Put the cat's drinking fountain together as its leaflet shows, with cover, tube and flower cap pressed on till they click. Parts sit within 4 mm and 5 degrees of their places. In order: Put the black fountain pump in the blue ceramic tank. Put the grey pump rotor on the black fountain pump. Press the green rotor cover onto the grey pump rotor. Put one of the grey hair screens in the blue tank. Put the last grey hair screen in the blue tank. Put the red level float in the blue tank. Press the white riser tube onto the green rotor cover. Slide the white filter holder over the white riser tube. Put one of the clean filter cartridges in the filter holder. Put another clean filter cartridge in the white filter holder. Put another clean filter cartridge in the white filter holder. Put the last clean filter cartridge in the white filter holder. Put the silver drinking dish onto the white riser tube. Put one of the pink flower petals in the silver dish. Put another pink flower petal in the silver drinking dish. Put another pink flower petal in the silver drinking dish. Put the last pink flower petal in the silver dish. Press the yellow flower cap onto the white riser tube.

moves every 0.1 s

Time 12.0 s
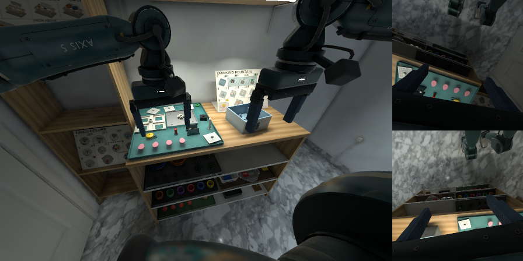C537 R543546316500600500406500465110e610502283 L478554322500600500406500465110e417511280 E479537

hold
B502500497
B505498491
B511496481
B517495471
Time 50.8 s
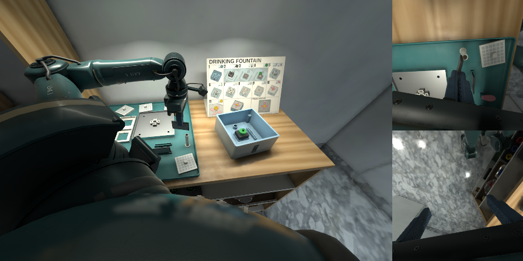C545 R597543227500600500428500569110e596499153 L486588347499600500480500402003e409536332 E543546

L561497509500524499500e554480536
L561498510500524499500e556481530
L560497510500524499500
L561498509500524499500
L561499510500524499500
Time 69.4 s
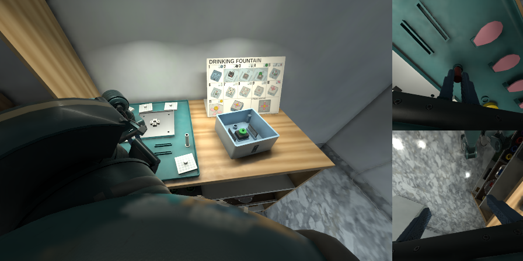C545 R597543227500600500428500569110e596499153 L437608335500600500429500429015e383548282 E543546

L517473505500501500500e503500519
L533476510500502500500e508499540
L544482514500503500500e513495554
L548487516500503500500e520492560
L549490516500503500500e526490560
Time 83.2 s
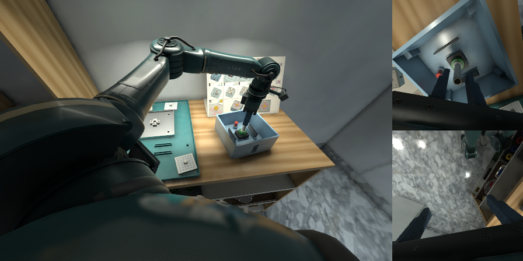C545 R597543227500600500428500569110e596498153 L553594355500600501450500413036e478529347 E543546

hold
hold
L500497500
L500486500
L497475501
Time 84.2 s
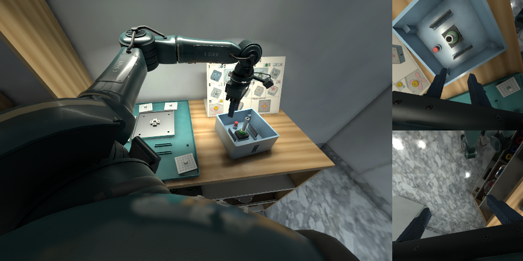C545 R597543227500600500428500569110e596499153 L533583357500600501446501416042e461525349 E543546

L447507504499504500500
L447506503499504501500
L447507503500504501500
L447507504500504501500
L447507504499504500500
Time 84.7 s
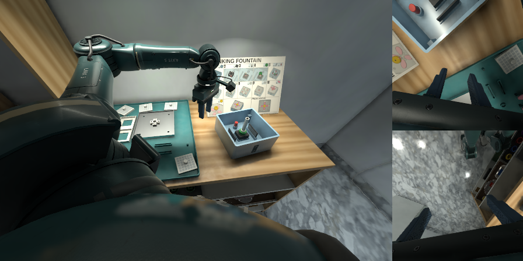C545 R597543227500600500428500569110e596498153 L505586359500600501439501420042e433528345 E543546

L446507504499504500500
L446507504500503501500
L447506504500503501500
L448506504500504501500
L447507503500504500500
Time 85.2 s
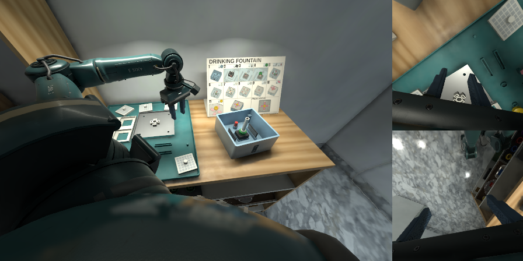C545 R597543227500600500428500569110e596498153 L476590361500600501434501425042e409536332 E543546

L447507503500504500500
L447507503499504501500
L447506504500504501500e475515466
L447506505500504500500e478516466
L447507504500504500500e483513469
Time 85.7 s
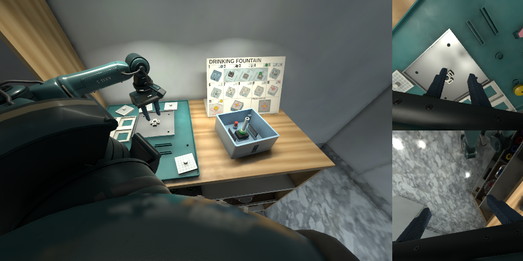C545 R597543227500600500428500569110e596498153 L448593363501600500429501430042e394544313 E543546

L447507504500504501500e485510470
L447507504500504501500e487508471
L447506504500503500500e490508474
L447506504500503500500
L447507504500504501500
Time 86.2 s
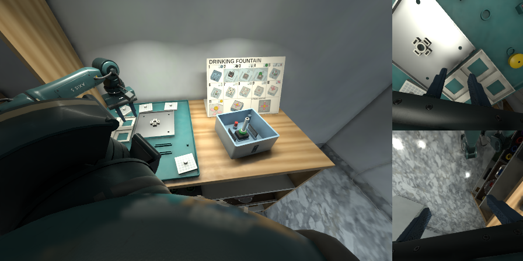C545 R597543227500600500428500569110e596499153 L420597366501600500424501435042e387549298 E543546

L447507504500504501500
L448509504500504501500e497504488
L452512503500504500500
L465516502
L479516501500501501500
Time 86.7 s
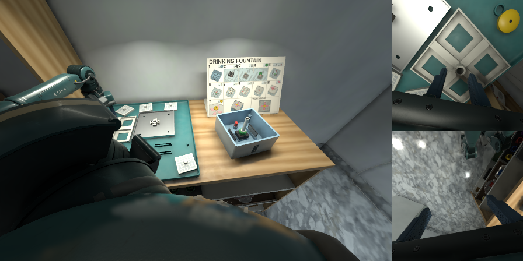C545 R597543227500600500428500569110e596498153 L396603367501600500420501440042e386550292 E543546

L491510501
hold
hold
L501502500
L501510499
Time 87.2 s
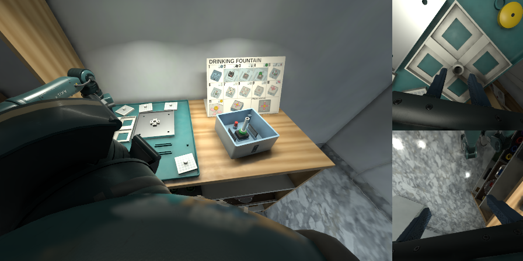C545 R597543227500600500428500569110e596498153 L395605367500600500420500440042e386550292 E543546

L501518499
L501521499e501506499
L500519500
L500511500
L500504500
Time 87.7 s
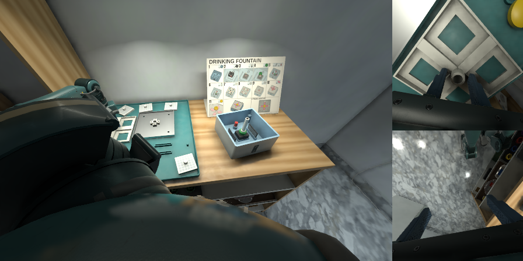C545 R597543227500600500428500569110e596499153 L395614367500600500420500440042e386551292 E543546

hold
hold
L500500500500500500460
L500500500500500500460
L500500500500500500463
hold
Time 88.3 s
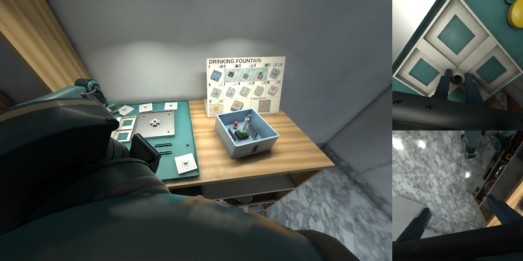C545 R597543227500600500428500569110e596499153 L395614367500600500420500440026e386551292 E543546

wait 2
L500498500
L500487500
L503475500
L515468499e499496499
L529468498e501500504
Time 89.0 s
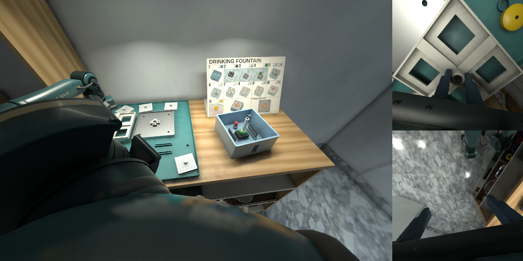C545 R597543227500600500428500569110e596498153 L398605367500600500420500440026e386550292 E543546

L542476497500499500500
L550485497
L553490497500499500500
L554491496500498499500e506499518
L554491496e508499522
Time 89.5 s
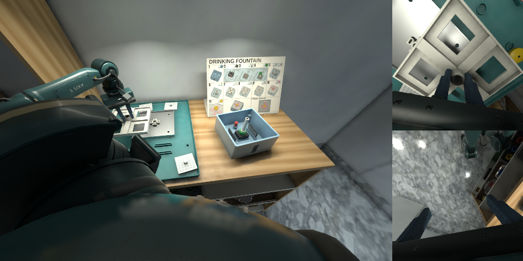C545 R597543227500600500428500569110e596498153 L423597365499600501422500438026e387548298 E543546

L554491497500499499500e510495526
L554492496499499500500e512492529
L554491496500498500500
L553490496
L553490496500499499500
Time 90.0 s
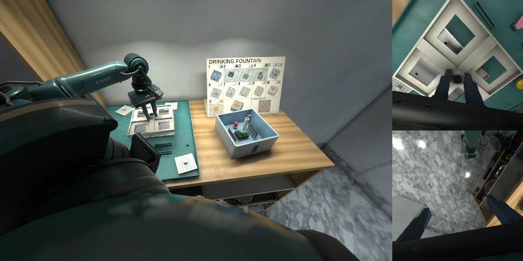C545 R597543227500600500428500569110e596499153 L452592363499600500423500436026e395544314 E543546

L554491496500499499500
L554491496500499500500
L553491496500499500500
L553490497500498499500
L553490497
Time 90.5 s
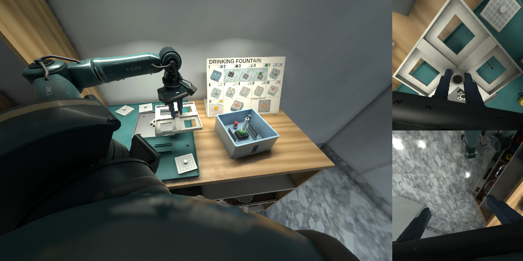C545 R597543227500600500428500569110e596499153 L480587361500600500425500434026e410536333 E543546

L553491496500499499500
L553491496500499500500e545482525
L553491496500498500500e548482522
L554490497e548484518
L553491497500499499500e548486514
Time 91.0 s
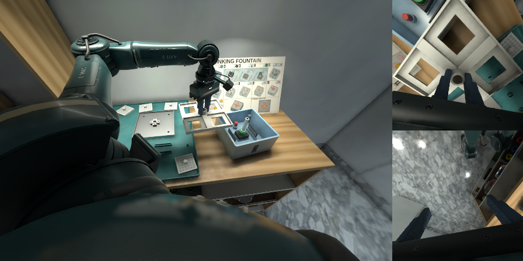C545 R597543227500600500428500569110e596498153 L509583358499600500427500432026e435527345 E543546

L553490497500499499500
L553490496
L554491496501499500500
L553491496501498500500
L553494496
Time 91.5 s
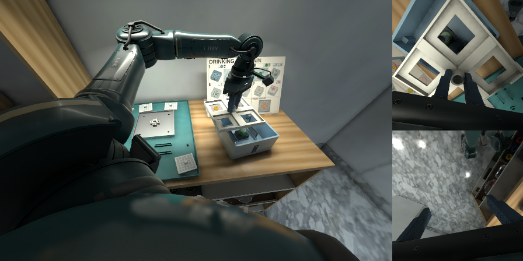C545 R597543227500600500428500569110e596498153 L538578356499600500429500430026e463522349 E543546

L550499497500499499500
L535510498500499499500
L517517499
L504513501
L500505501
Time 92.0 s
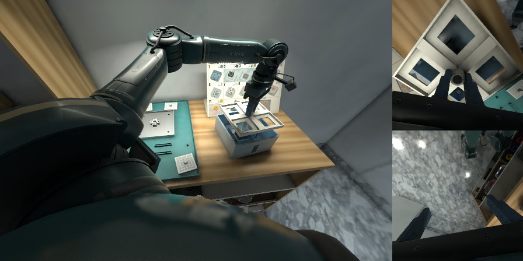C545 R597543227500600500428500569110e596498153 L553582355500600500430500429026e478524347 E543546

hold
hold
hold
L499501500
L499503500500499501500
L499505500
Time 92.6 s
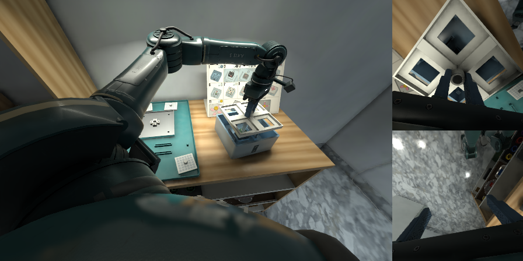C545 R597543227500600500428500569110e596499153 L553583355499600500430500428026e478525347 E543546

L500505500
L500506500
L500506500
L500505499
L500505499
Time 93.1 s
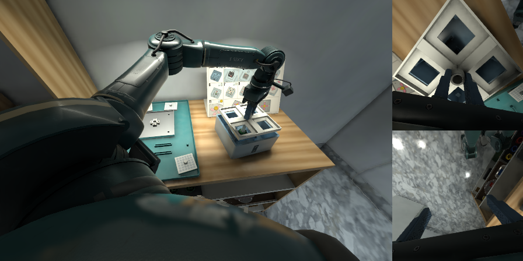C545 R597543227500600500428500569110e596499153 L553586355499600500430500428026e478526347 E543546

L500505500
L500505501
L500505500
L500505500
L500505500
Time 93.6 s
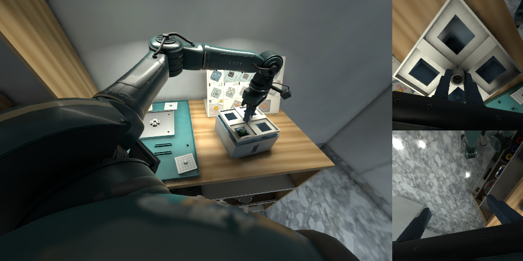C545 R597543227500600500428500569110e596499153 L553589355499600500430500428026e478527347 E543546

L500505500
L500505499
L500505499
L500505500
L500505500
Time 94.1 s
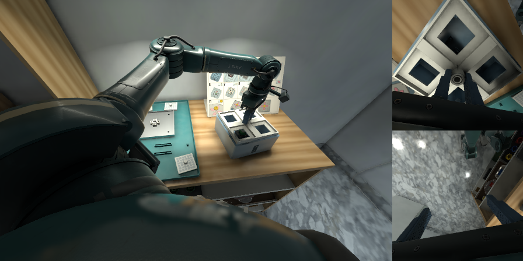C545 R597543227500600500428500569110e596499153 L553593355499600500430500428026e478529347 E543546

L500505500
L500505500
L500505500
L500506500
L500506500
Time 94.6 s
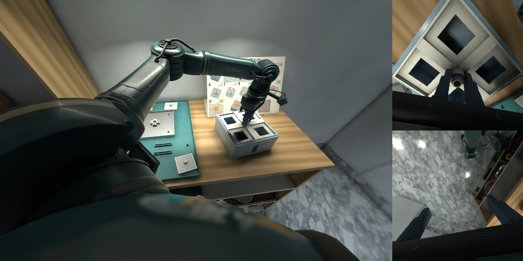C545 R597543227500600500428500569110e596499153 L553596355499600500430500428026e479530348 E543546

L500505500e501500500
L500505500e501499500
L500505500e501501500
L500505500e501503500
L500505500e500503500
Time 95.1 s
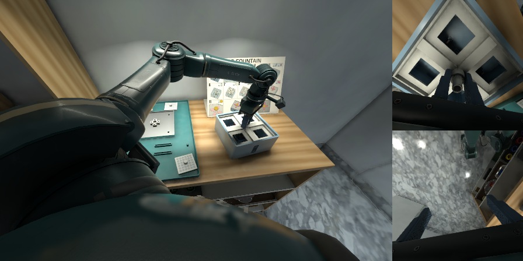C545 R597543227500600500428500569110e596499153 L553599355499600500430500428026e479531348 E543546

L500505500e500502500
L500505500e501502500
L501505500e501502500
L500505500e501502500
hold
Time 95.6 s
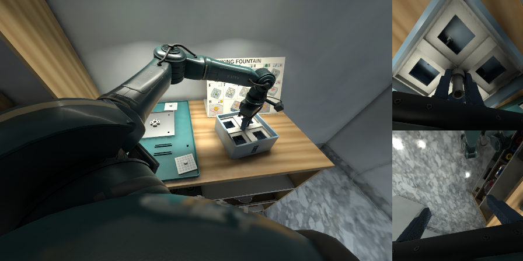C545 R597543227500600500428500569110e596498153 L553602355500600500430500428026e479532348 E543546

hold
hold
hold
L500501500500500500510
hold
hold
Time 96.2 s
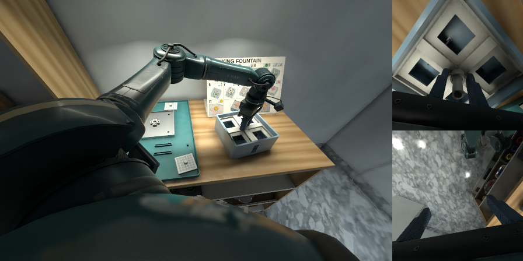C545 R597543227500600500428500569110e596499153 L553602355500600500430500428036e479532348 E543546

hold
L500498499
L500487500
L500473500
L499459501
L495453502
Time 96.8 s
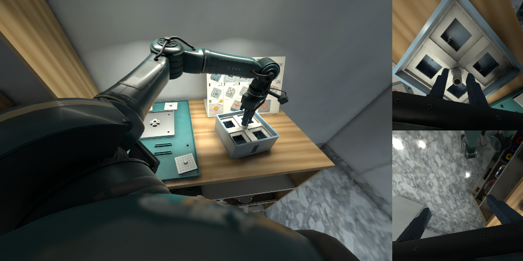C545 R597543227500600500428500569110e596499153 L553591355500600500430500428036e478528347 E543546

L478466507
L459485513501500501500
L448500517501500502500
L447505518e452500502
L448507517501500501500
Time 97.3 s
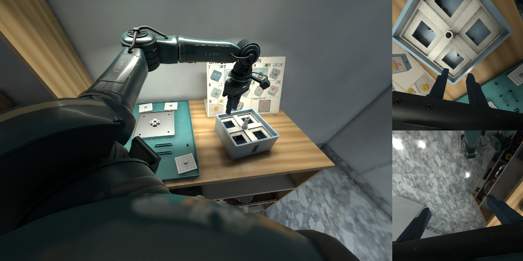C545 R597543227500600500428500569110e596499153 L533583362498600502430500429036e459524349 E543546

L448507516501500501500
L447507517501499502500
L447507517501499502500
L448507517501500502500
L448507517501500502500
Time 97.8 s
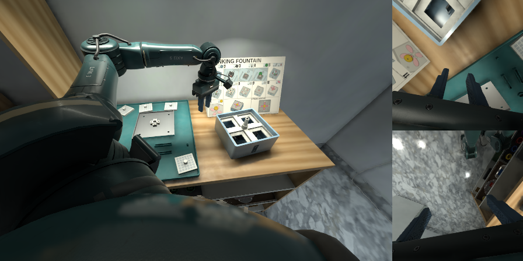C545 R597543227500600500428500569110e596499153 L505587371496600504430500428036e435529346 E543546

L448507517
L447507517501500501500
L447507517501500502500
L448507517
L448507517501499502500
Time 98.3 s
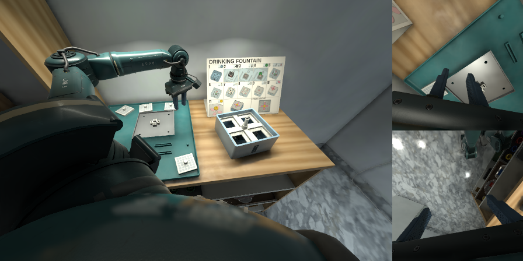C545 R597543227500600500428500569110e596499153 L477591380494600505431500428036e416534337 E543546

L448507517502499502500
L448507517
L448507517501500501500
L447507517501500501500
L447506517502500502500
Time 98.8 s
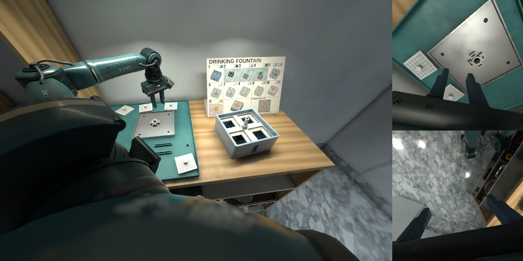C545 R597543227500600500428500569110e596499153 L449594389492599507431500428036e405538327 E543546

L448507517
Re500500500 L448507517501500502500e492507491
L448507518
L448506518502499501500
L447507517502499502500
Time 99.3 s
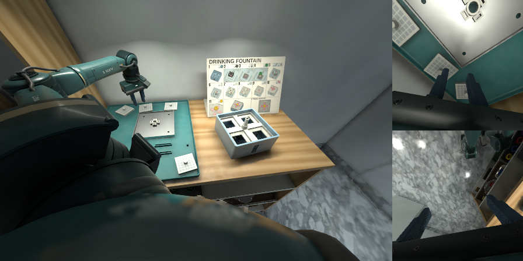C545 R597543227500600500428500569110e596499153 L421598399490599509431500427036e401541323 E543546

L448507517
L449509517501500501500
L452511516502500502500
L464515512
L479517508
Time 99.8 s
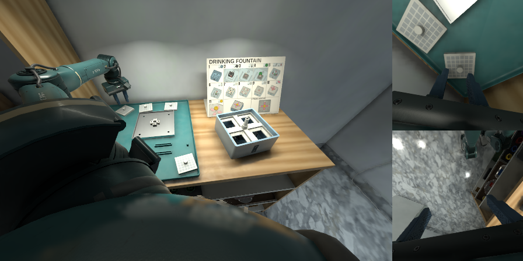C545 R597543227500600500428500569110e596499153 L395603407488599511432500427036e403539326 E543546

L491512504
hold
hold
hold
L500508500500500500497
